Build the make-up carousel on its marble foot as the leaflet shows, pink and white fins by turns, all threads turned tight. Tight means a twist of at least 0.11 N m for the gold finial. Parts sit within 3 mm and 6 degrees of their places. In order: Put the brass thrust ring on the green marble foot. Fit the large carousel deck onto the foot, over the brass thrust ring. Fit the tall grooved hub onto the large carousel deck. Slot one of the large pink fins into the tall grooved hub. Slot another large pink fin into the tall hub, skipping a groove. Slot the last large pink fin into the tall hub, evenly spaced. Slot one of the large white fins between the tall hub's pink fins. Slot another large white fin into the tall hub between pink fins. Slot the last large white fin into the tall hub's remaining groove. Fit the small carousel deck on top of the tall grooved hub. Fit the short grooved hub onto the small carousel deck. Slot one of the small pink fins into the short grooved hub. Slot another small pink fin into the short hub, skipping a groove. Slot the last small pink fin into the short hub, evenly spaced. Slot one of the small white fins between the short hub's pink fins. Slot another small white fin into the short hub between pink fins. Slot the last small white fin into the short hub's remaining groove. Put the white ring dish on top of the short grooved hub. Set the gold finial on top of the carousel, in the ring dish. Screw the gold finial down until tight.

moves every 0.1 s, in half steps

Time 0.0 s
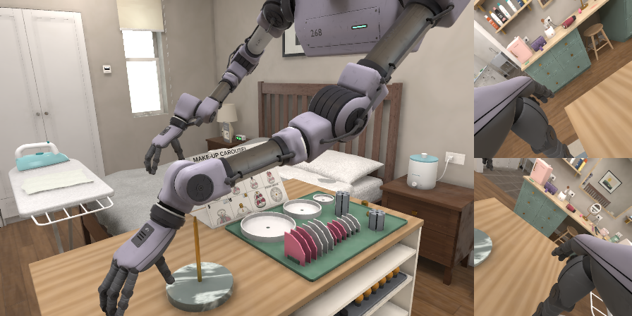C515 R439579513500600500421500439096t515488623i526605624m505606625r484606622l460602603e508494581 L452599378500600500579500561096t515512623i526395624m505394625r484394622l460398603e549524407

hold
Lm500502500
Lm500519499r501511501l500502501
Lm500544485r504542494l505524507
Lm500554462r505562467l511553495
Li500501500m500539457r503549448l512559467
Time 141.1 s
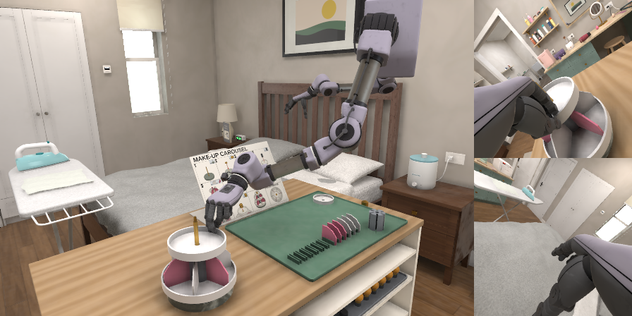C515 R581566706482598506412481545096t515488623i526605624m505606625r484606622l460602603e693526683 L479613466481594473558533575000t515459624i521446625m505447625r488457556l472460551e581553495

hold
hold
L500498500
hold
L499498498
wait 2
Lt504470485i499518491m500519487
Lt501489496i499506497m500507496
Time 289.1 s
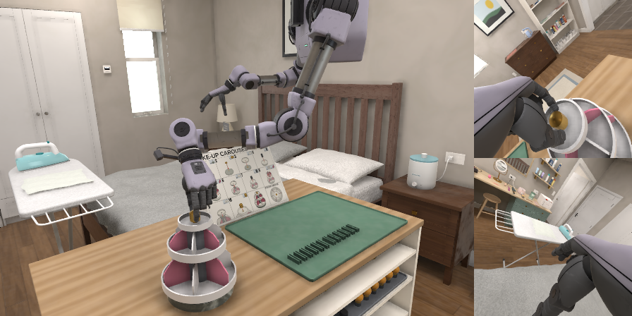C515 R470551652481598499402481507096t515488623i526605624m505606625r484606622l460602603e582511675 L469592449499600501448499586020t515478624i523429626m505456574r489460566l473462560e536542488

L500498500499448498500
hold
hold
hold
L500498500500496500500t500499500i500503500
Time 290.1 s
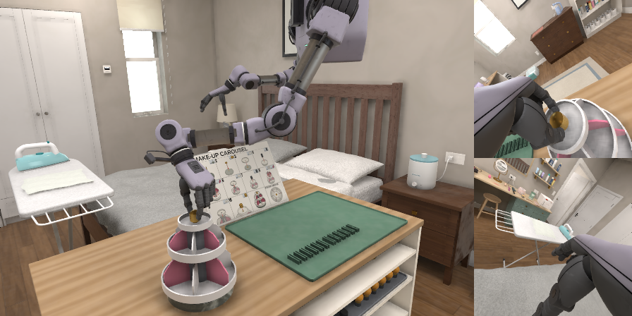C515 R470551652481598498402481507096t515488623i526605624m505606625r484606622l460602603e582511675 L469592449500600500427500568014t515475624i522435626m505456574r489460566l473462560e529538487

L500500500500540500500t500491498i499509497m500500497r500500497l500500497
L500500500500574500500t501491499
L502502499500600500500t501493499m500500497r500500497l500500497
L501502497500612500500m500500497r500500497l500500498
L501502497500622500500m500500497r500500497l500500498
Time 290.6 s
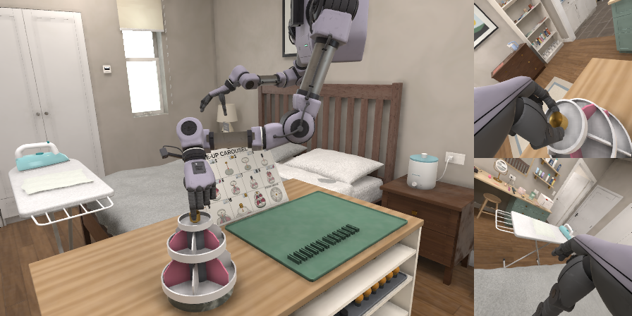C515 R470551652481598498402481507096t515488623i526605624m505606625r484606622l460602603e582511675 L469592448500600501485499599012t515473624i522435626m505456570r489460562l473462556e546545489

L501500497500622500500m500500497r500500497l500500498
L501500497499622503500m500500497r500499497l500499498
L499502498499622503500
L499502498501622502500m500500497r500499498l500499498
L499500498503624501500
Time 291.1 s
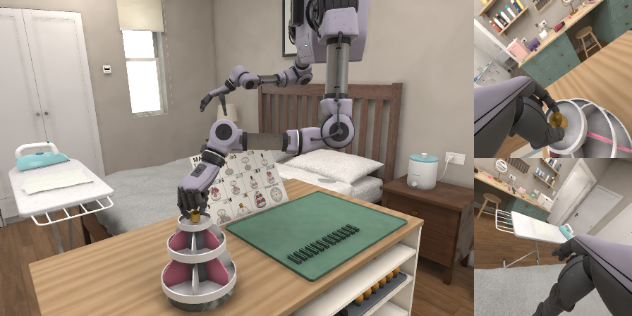C515 R470551652481598498402481507096t515488623i526605624m505606625r484606622l460602603e582511675 L469592448501600499582499558012t515473624i522436626m505456565r488459558l473461553e569546474

L499500498503620501500
L497500499503622501500t500493498m500499498r500499499l500499499
L498500501503624501500
L498500501503624501500
L498500501503622501500
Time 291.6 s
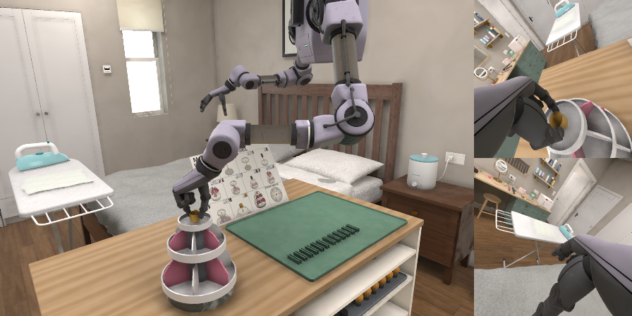C515 R470551652481598498402481507096t515488623i526605624m505606625r484606622l460602603e582511675 L468593448501600498589499455013t515473624i522436626m505455562r488458556l472460551e568535448

L498500501504622500500
L498498501504610500500
L499498503502592499500
L499498503502558499500
L500498500
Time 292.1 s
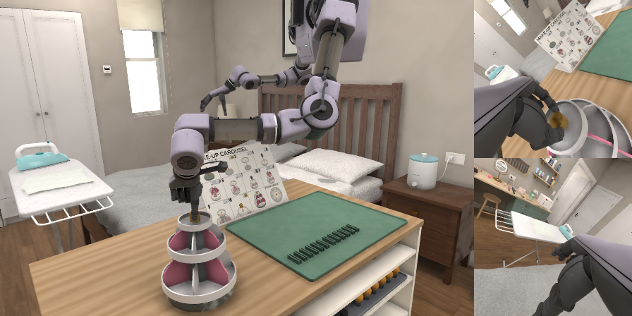C515 R470551652481598499402481507096t515488623i526605624m505606625r484606622l460602603e582511675 L468592449499600500524500403013t515473624i522436625m505455562r488458556l472460551e546531448

hold
hold
L500498500500506500500t501495499i500506498r500499500
L500498500500512500500t500498500i500502500r500499500
L500500500500514500500t500501500i500499500r500501500
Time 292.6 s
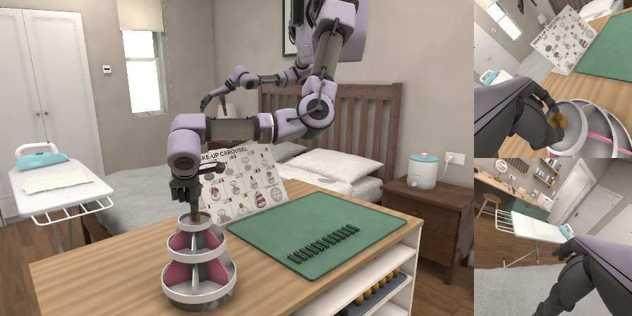C515 R470551652481598498402481507096t515488623i526605624m505606625r484606622l460602603e582511675 L468592449499600500518500402014t515474624i522435626m505455562r488457556l472460551e544531448

L499500498499506498500r500501500
L499500498499472498500t500501500i500499500
L501500497500436500500t500501500
L505502496500410500500t500503500i500497500
L504500498500396500500
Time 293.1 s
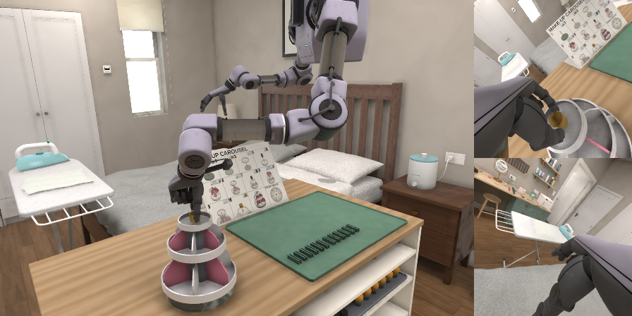C515 R470551652481598498402481507096t515488623i526605624m505606625r484606622l460602603e582511675 L468592448501600499551499414017t515476624i522432626m505455562r488458556l472460551e554532445

L502500499501390502500t500501500i500498499
L503500501501388502500m500500501r500500501l500500501
L503500501501390502500t500501500i500498500m500501506r500501505l500501504
L501498502499390503500t500501500r500501505l500501504
L503500501497388503500m500500506r500501506l500501505
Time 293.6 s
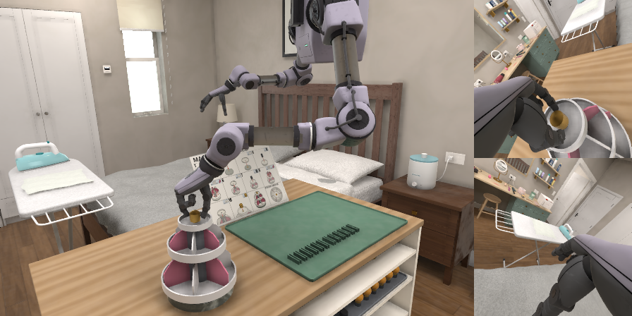C515 R470551652481598498402481507096t515488623i526605624m505606625r484606622l460602603e582511675 L469592447501600501600499496020t515478624i523429625m505456567r488459560l473461554e572539455

L501500502496390502500m500500506r500501505l500501504
L501500502498388501500l500501503
L502498504498386501500m500500503r500500502l500501502
L502500504497388499500
L502500504497390499500m500500501r500500501
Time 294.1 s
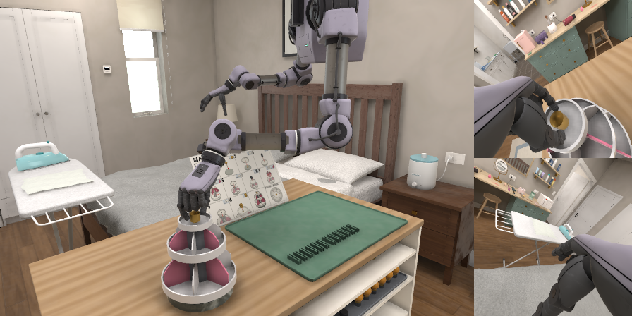C515 R470551652481598499402481507096t515488623i526605624m505606625r484606622l460602603e582511675 L469592448500600501558499581020t515478624i523429626m505456573r489460565l473463559e565547480

L500500504497388499500
L500500504497388499500
L500498504499388498500
L499498503499390498500
L499498503499398498500
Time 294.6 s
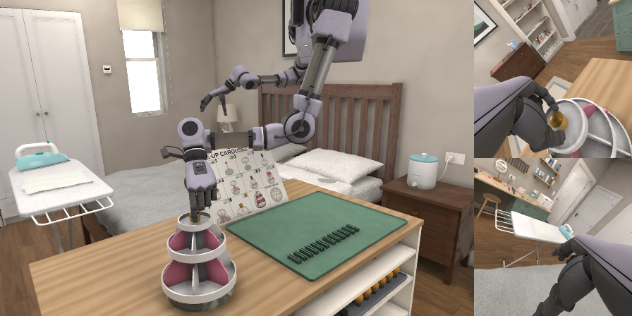C515 R470551652481598499402481507096t515488623i526605624m505606625r484606622l460602603e582511675 L469593449499600501464499593020t515478624i523429626m505456574r489460566l473463559e541543489

L497498503498414496500
L501498502498448496500
hold
hold
L500500500
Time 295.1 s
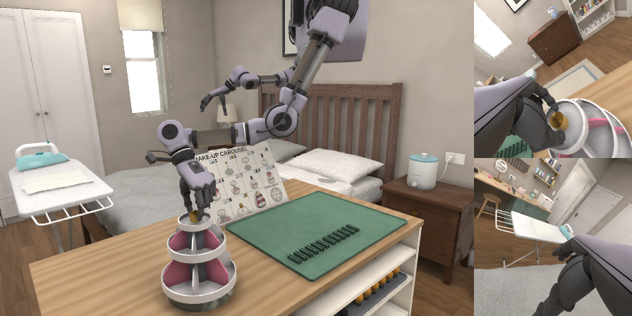C515 R470551652481598498402481507096t515488623i526605624m505606625r484606622l460602603e582511675 L469592449500600500430500571020t515478624i523429626m505456574r489460566l473463559e530539487

Lt500499500i500501500
L500500500500496500500t500496500i499505500
L500500500500492500500
L500500500500492500500t500496500i499505500
Lt500497500i499505500
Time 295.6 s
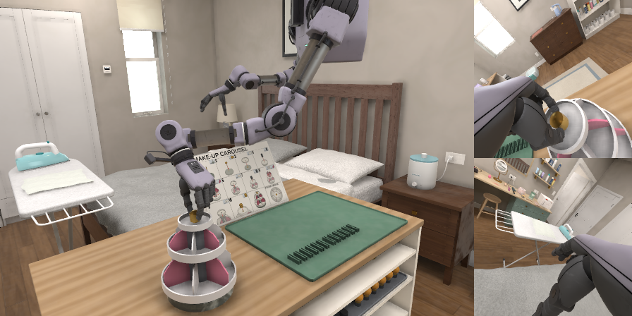C515 R470551652481598498402481507096t515488623i526605624m505606625r484606622l460602603e582511675 L469592449500600500427500569015t515475624i522433626m505456574r489460566l473463559e529538487

Lt501500500i500501500
L500500500500508500500t501496499i500505498m500500499r500500499l500500499
L499500498501538502500t501492498i499508497m500500497r500500497l500500497
L499500498501572502500
L502502499500600500500m500500497r500500497l500500497
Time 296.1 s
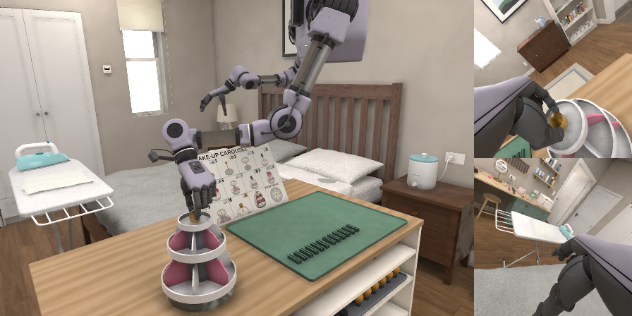C515 R470551652481598498402481507096t515488623i526605624m505606625r484606622l460602603e582511675 L469592449500600500441500581013t515474624i522436625m505456572r489460564l473463557e536541488

L501502497500614500500m500500497r500500497l500500498
L501500497500618500500m500500497r500500497l500500498
L501500497500620500500m500500497r500500497l500499498
L499500498501622502500
L498500496501624502500t500493499m500500497r500499497l500499498
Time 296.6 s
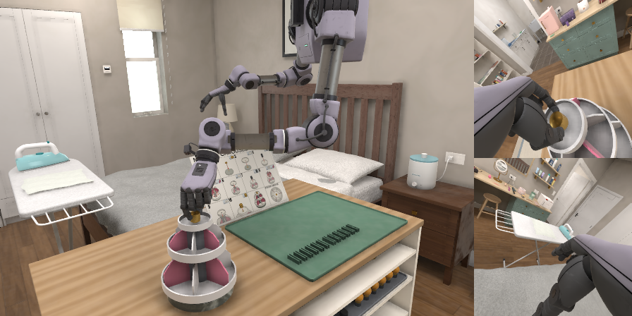C515 R470551652481598498402481507096t515488623i526605624m505606625r484606622l460602603e582511675 L469592448501600500548499588012t515473624i522435625m505456567r489460559l473462553e561547483

L498500496501624502500
L499500498502622504500m500500497l500499498
L499500498503622503500m500499498r500499499
L497500499503620501500
L497500499503620501500
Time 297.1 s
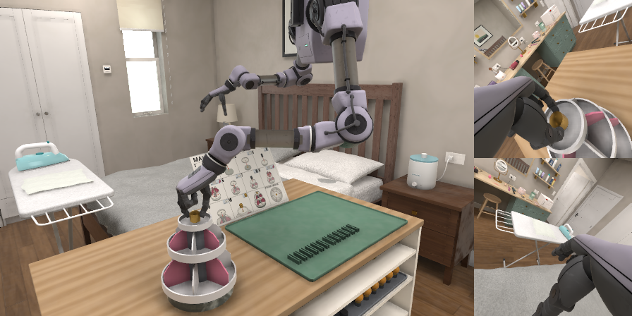C515 R470551652481598498402481507096t515488623i526605624m505606625r484606622l460602603e582511675 L468593448501600499600499496013t515473624i522435625m505455563r488458557l472461551e573540457

L498500501503622501500m500500499r500499499l500499500
L498500501502622499500
L498500501504620498500
L498500501504608498500
L499498503504594498500
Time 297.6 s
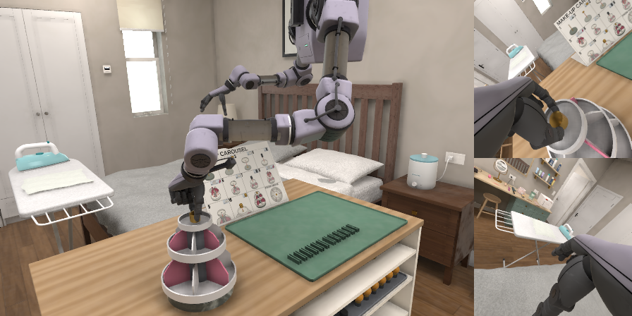C515 R470551652481598498402481507096t515488623i526605624m505606625r484606622l460602603e582511675 L468593448499600499545499411012t515473624i522435625m505455562r488457556l472460551e553532446

L499498503504556498500
L500498500502522499500
hold
L500500500
L500500500501502497500t500495499i499506499
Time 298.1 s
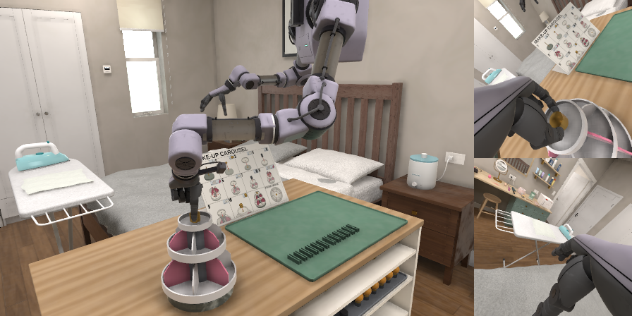C515 R470551652481598498402481507096t515488623i526605624m505606625r484606622l460602603e582511675 L468593449499600500522500402013t515473624i522435625m505455562r488457556l472460551e545531448

L500500500501506497500t500498500i500502500
L500500500500510500500t500501500i500499500
L500500500500512500500
L500500500500504500500t500501500i500499500
L500500500500472500500t500501500i500499500
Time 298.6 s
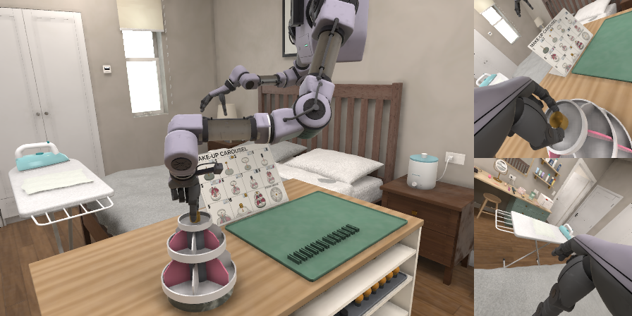C515 R470551652481598498402481507096t515488623i526605624m505606625r484606622l460602603e582511675 L468592449500600500515500401015t514475624i522433625m505455562r488457556l472460551e543531449

L501500497499438498500t500503500i500497500
L503502497499410498500
L501500497500394500500
L504500498501390502500i500499500m500501505r500502504l500502504
L503500501500390504500i500499500m500501506r500501505l501502505
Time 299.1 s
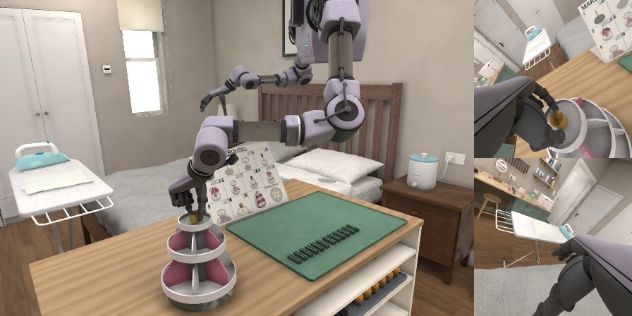C515 R470551652481598498402481507096t515488623i526605624m505606625r484606622l460602603e582511675 L468593448502600500574498433019t514477624i522431625m505455563r488457556l472460551e564533445

L501500502500390504500i500499500m500499507r500501505l501502506
L503498501499388503500t501501500i500499500m500500506r500501506l500501504
L503498501498390501500m500500505r500501505l500500503
L503500501498388501500
L502500504498388501500m500500502r500500502
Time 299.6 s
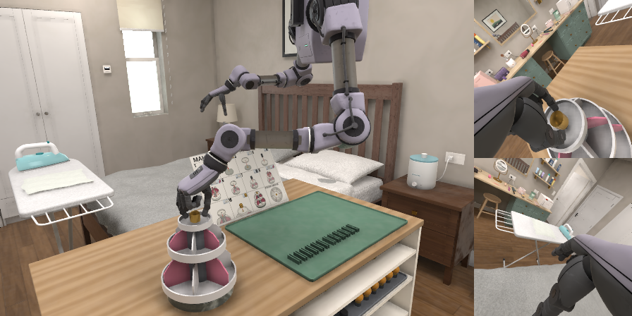C515 R470551652481598498402481507096t515488623i526605624m505606625r484606622l460602603e582511675 L469593448501600501594499534020t515478624i523429626m505456573r489460565l473462559e572544466

L502500504498388501500
L500500504497388499500
L501500502497390499500
L499498503497388499500
L500498504497388499500
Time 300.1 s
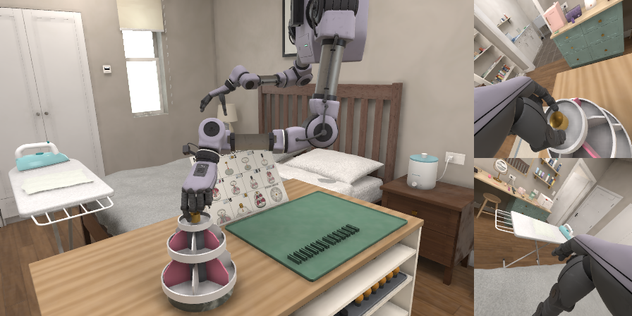C515 R470551652481598499402481507096t515488623i526605624m505606625r484606622l460602603e582511675 L469593448499600501523499597020t515478624i523429626m505456574r489460566l473462559e556547486

L500498504499386498500
L500500504499392498500
L499498503498398496500
L497498503498416496500
L498498501499448498500
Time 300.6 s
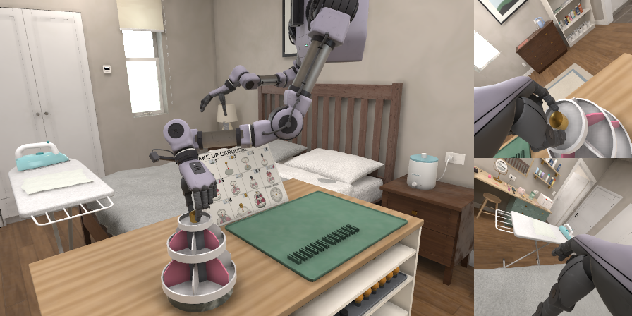C515 R470551652481598498402481507096t515488623i526605624m505606625r484606622l460602603e582511675 L469593449499600500437500577020t515478624i523429626m505456574r489460566l473462559e533540488

hold
L503500501501496497500
hold
L500498500500500500500
L500500500
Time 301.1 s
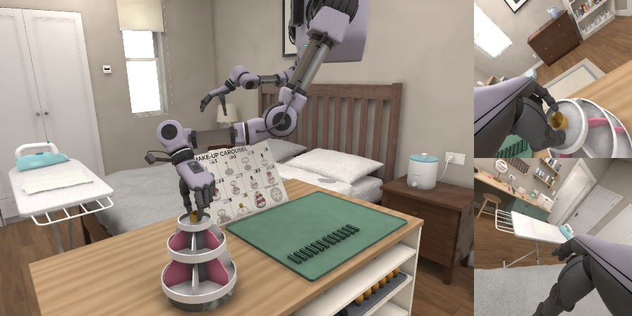C515 R470551652481598498402481507096t515488623i526605624m505606625r484606622l460602603e582511675 L469592449500600500430500571020t515478624i523429626m505456574r489460566l473462559e530539487

Lt500498500i500501500
L500500500500496500500t500495500i500505500
L500500500500492500500
L500500500500492500500t500496500i500505500
Lt500501500i500505500
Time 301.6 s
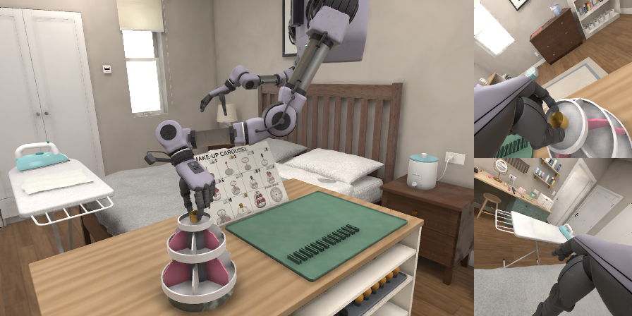C515 R470551652481598498402481507096t515488623i526605624m505606625r484606622l460602603e582511675 L469592449500600500427500568014t515474624i522434626m505456574r489460566l473462559e529538487

Lt500498499i500503499
L500500500500508500500t501493498i500506498m500500498r500500498l500500498
L499500498500538500500t501490498i500507498m500500497r500500497
L499500498500572500500m500500497r500500497l500500497
L501502497500602500500m500500497r500500497
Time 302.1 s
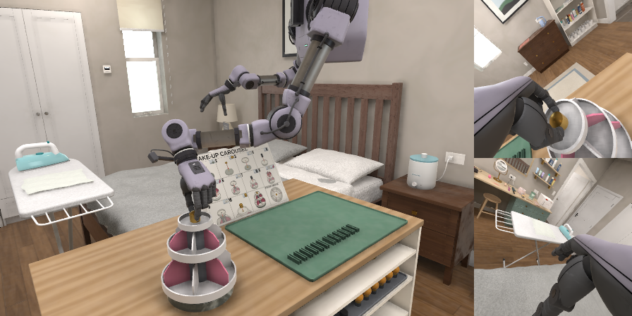C515 R470551652481598498402481507096t515488623i526605624m505606625r484606622l460602603e582511675 L469592449500600500448500585012t515473624i522435625m505456571r489460563l473462557e535541488

L501500497501614502500t501493499m500500497r500500497l500500498
L500500496501620502500i499508498m500500497r500500497l500500498
L500500496499620503500m500500497r500500497l500500498
L498500496499620503500t501492498m500500497r500499497l500499498
L499502498501620502500m500500497r500499497l500499498
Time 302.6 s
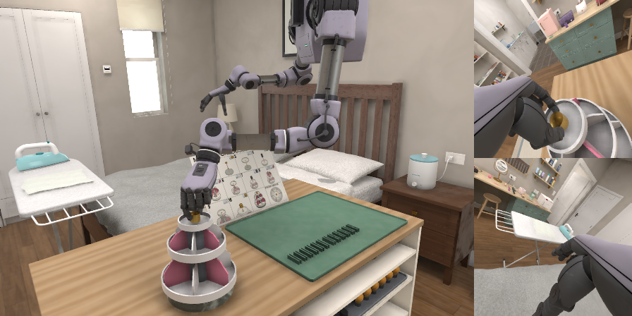C515 R470551652481598498402481507096t515488623i526605624m505606625r484606622l460602603e582511675 L469593448501600500549500587012t515473624i522435626m505456567r488459559l473462554e562547483

L499502498501620502500
L497500499501620502500m500499497r500499498l500499498
L497500499503624501500
L497500499503622501500
L497500499503620501500
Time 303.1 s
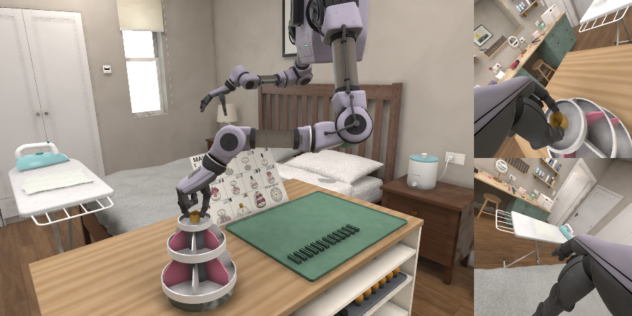C515 R470551652481598498402481507096t515488623i526605624m505606625r484606622l460602603e582511675 L468593448501600499600499507012t515473624i522435626m505455563r488458556l472460551e573540457

L498500501504622498500
L498500501504622498500
L498500501504620498500
L499500503504610498500
L499498503504594498500
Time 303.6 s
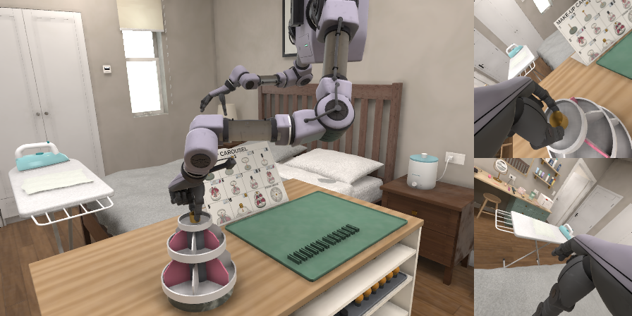C515 R470551652481598498402481507096t515488623i526605624m505606625r484606622l460602603e582511675 L468593448500600498553499415012t515472624i522435626m505455563r488458556l472460551e553532446

L499498503504556498500
L501498502504522498500
hold
L500500500t500494499i499507498r500499500l500499500
Lt500497500i499504499m500500501r500500501l500500501
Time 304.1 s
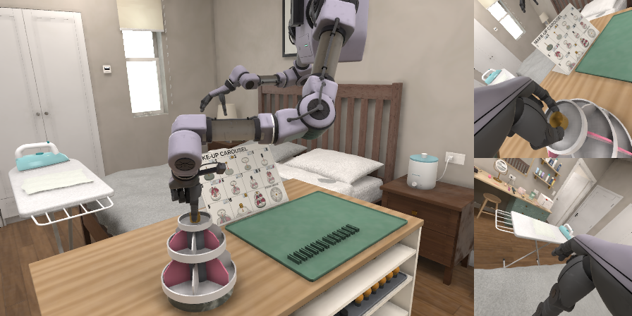C515 R470551652481598498402481507096t515488623i526605624m505606625r484606622l460602603e582511675 L468593449499600500521501402013t515473624i522435626m505455563r488458556l472460551e545531448

L500500500499500498500t500498500i500503499m500500502r500500502
L500500500499506498500t500499500i500501500m500500501r500501500
L500500500500510500500t500500499i500499500m500500499r500500499l500500499
L500500500500512500500
L500500500500504500500t500501500
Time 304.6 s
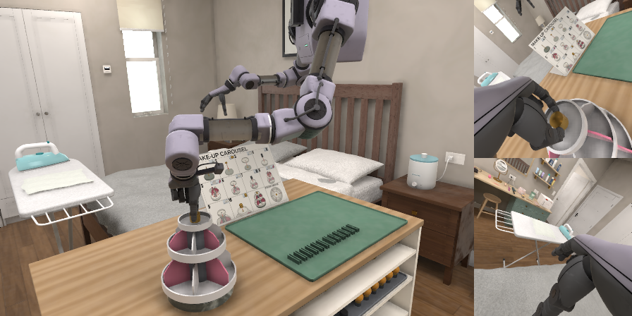C515 R470551652481598498402481507096t515488623i526605624m505606625r484606622l460602603e582511675 L468593449500600500516500401015t515474624i522433626m505455563r488458556l472460551e543531449

L500500500500472500500t500501500i500499500
L501500497500438500500t500503500i500497500
L505502496499410498500t500503500i500496500
L501500497500396500500t500502500m500500501r500500501l500500501
L502500499501390502500i500498500m500501505r500501505l500501504
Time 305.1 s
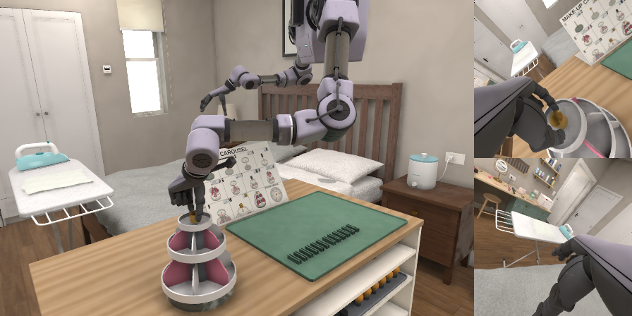C515 R470551652481598498402481507096t515488623i526605624m505606625r484606622l460602603e582511675 L468593448501600499566499425020t515477624i523430626m505455563r488458556l472460551e559532445

L503500501501388502500m500500506r500501505l500501504
L503500503499388503500m500500506r500501505l500501505
L503498501499388503500m500500506r500501505l500501504
L503500501499388503500m500501505r500501505l500501504
L503500501498388501500
